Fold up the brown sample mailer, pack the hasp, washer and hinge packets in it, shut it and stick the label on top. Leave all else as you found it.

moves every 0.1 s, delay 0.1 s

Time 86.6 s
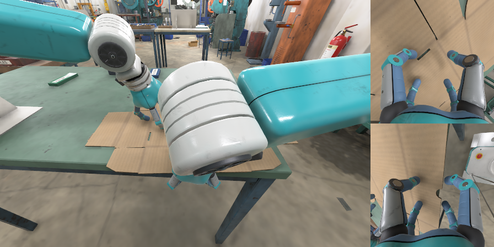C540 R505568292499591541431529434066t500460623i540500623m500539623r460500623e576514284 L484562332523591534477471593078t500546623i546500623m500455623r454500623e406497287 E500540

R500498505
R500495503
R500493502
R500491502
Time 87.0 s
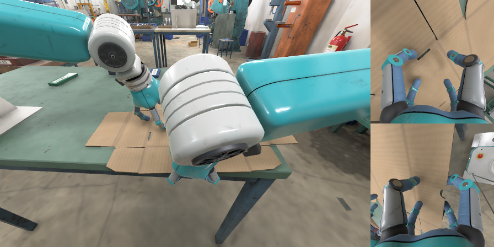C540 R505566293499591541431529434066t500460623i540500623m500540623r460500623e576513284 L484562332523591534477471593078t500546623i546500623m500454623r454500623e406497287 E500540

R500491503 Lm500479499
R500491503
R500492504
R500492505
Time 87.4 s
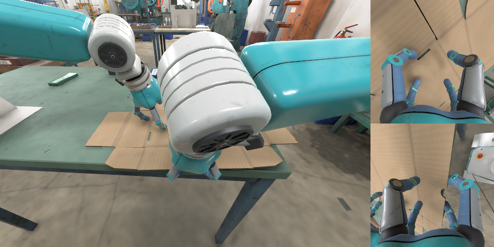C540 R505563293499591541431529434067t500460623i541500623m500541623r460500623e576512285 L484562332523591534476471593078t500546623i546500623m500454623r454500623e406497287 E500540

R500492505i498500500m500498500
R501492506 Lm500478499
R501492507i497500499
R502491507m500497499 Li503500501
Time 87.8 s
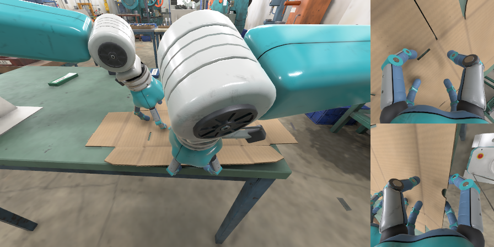C540 R506560295499591541431529434068t500460623i541500623m500542623r460500623e577510286 L484562332523591534476471593078t500546623i546500623m500454623r454500623e406497287 E500540

R502493506m500496499 L499515499
Ri497500499
Ri497500500m500496500 Lm500477499
Ri497500500m500496500 Li503500502
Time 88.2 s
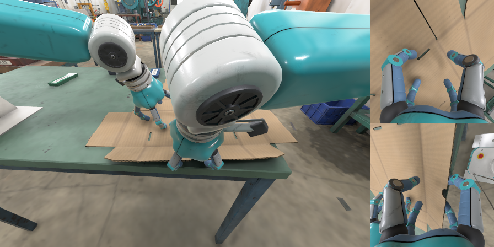C540 R506559295499591541431529434067t500460623i540500623m500541623r460500623e577509287 L484562332523591534476471593078t500546623i546500623m500455623r454500623e406497287 E500540

Rm500495500
R502495507499500500500
R505490513498499500500i497500500
R507486517498499500500 L499515499500501500500m500476498
R507486517498500500500i497500500m500494499 L498515499499501501500
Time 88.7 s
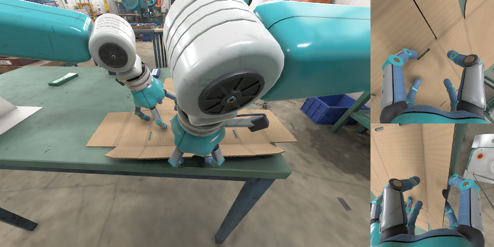C540 R507556298498592540432528433067t500460623i540500623m500541623r460500623e579506288 L484562332523591535476471593078t500546623i546500623m500455623r454500623e406497287 E500540

R506486518498500500500 L498515499498501502500
R506488518 L498515498497501503500i503500501m500476498
R505490520499500499500 L497514498496500504500
R503492521498500499500 L497513498495501504500
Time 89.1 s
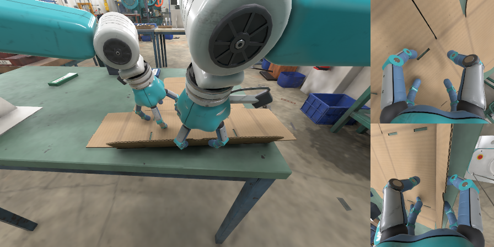C540 R509551304498593537432526432067t500460623i539500623m500541623r460500623e582502289 L484562332520593530477474594078t500546623i546500624m500454623r454500623e409496288 E500540

R501495523m500494500 L497512498496501503500
R501498524498500500500 L497512497497501503500i503500500
R501499519i499500500 Li504500500m500476497
R501500510 L497511496
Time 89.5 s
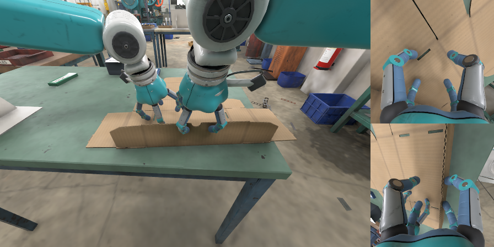C540 R509549313498594534432524431067t500460623i539500623m500540623r460500623e582500290 L485562332517595524478480595079t500546623i546500624m500453624r454500623e411495289 E500540

Rm500493499
Li504500500
Lm500477497
Ri500500499
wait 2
Ri501500500m500493498 L497510496500500501500i505500500
Ri501500501
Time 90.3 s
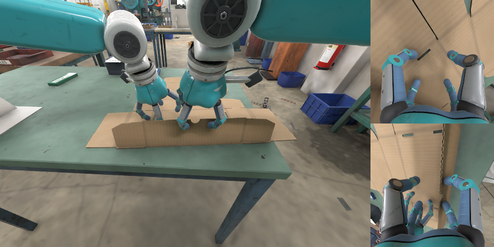C540 R509549314498594534432524431067t500460623i539500622m500540623r460500623e582500290 L484562332517595524478480595080t500546623i546500623m500453623r454500623e411495289 E500540

hold
Lm500479498
Rm500493499
Li506500500
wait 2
Lm500480498
Li506500500
R501500497m500492500
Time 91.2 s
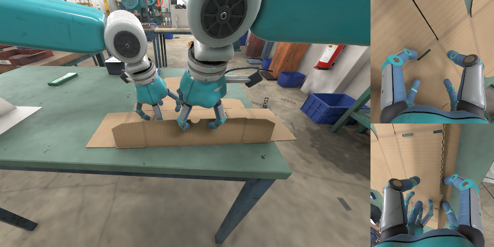C540 R509549314498594534432524430066t500460623i540500623m500540623r460500623e582500290 L484562332517596524478480595080t500546623i546500623m500452623r454500623e411495289 E500540

R501501490502501499500
R501502482
R499504475502501500500 Lm500481499
R497507473502500500500m500497500
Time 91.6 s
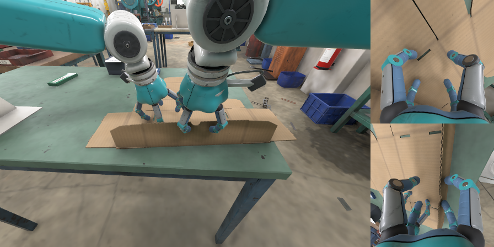C540 R509550308499593536432526431062t500460623i540500623m500536623r460500623e582502289 L484562332517596524478480595080t500546623i546500623m500452623r454500623e411495289 E500540

R495511474501500500500m500499500 Lt500499500i504500500m500484499r501500500
R498503477499500500500m500501500 L497495496t500491500i492500500m500505501r509500500
R506489477496500500500m500504500 L497472496t500488499i488500500m500511500r512500500
R513475479493500500500m500506500e511489503 L501458496502499500500t500488500i488500500m500511500r512500500
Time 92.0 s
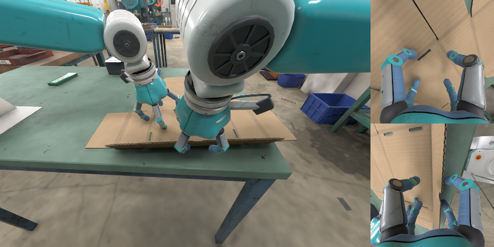C540 R509552297499593536432526431060t500460623i540500623m500534623r460500623e581504288 L484561331516596523478481596079t500542624i544500623m500450624r458500623e410492289 E500540

R518470481491500500500i499500500m500502500r501500500e513474508 L504464489502496500500t500488500i488500500m500511500r512500500
R521472486490498499500t500505500i495500500m500495500r505500500e520471508 L507475478502492500500t500495500i489500500m500512500r507500500
R524480492490495498500m500495500e525480502 L510482466503487499500t500495500i495500500m500512500r505500500
R531486498489489498500i495500500m500495500r505500500 L515485452504482499500t500497500i495500500m500508500r504500500
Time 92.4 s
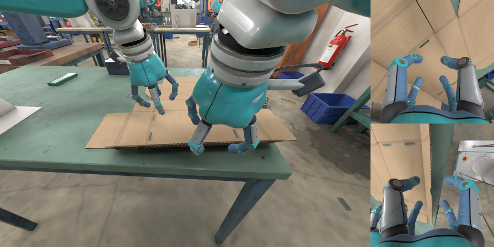C540 R517541290499597524434517427059t500462623i538500623m500535623r462500623e590495290 L486547325514595527470478593051t500530623i530500623m500465624r470500623e408488290 E500540

R540489502488483498500t500505500i495500500m500497500r505500500 L519487439504477499500t500497500i497500500m500506500
R547491507488478497500t500505500i495500500r505500500 L522491428505472498500t500496499i494500499m500505499r506500499
R552493512488474497500t500503500i494500499m500495499r505500499 L524494420506468498500t500490496i485500495m500514495r514500495
R539496511491480498500t500512496i481500494m500481494r518500494 L518496438505475498500t500499500i499500500m500501500r501500500
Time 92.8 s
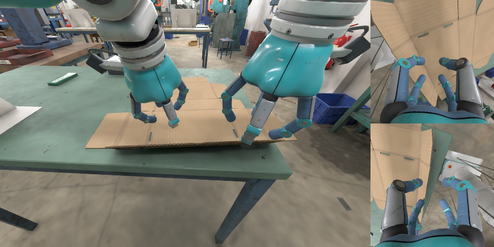C540 R535537292499600506457505410050t500468623i532500623m500531623r468500623e610487284 L493543297504593538439473574039t500526623i526500623m500473623r474500623e423495291 E500540

R519498505496490499500t500505499i492500498m500493498r507500498 L509498471t500502501i503500501r497500501
Rt500499501i503500501m500504501r498500501 L501499494500497500500
Ri509500503 Lt500503501
L500499500
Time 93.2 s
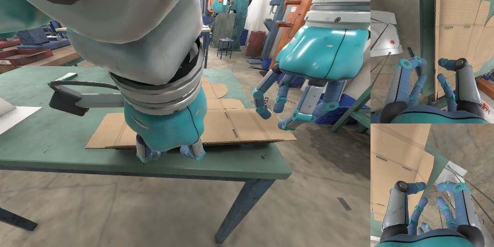C540 R542536294499600500470500405039t500472622i525500622m500525621r474500622e614485282 L497542286499591541427471562038t500526623i525500623m500474623r475500623e430498291 E500540

hold
hold
R499498498
hold
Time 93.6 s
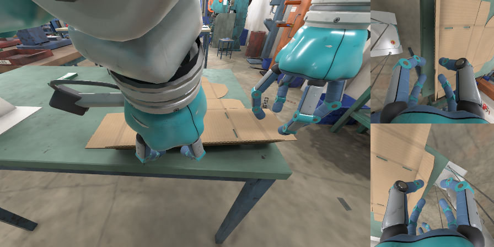C540 R542536294500600500469500405047t500470623i530500623m500530623r470500623e614485282 L497542286499591541427471562039t500526623i526500623m500474623r474500623e430498291 E500540

hold
hold
R500499499 L501500500500499500500t500497499i497500499m500504499r503500499e502495502
L501501501t500494498i491500497m500509497r508500497e502494502
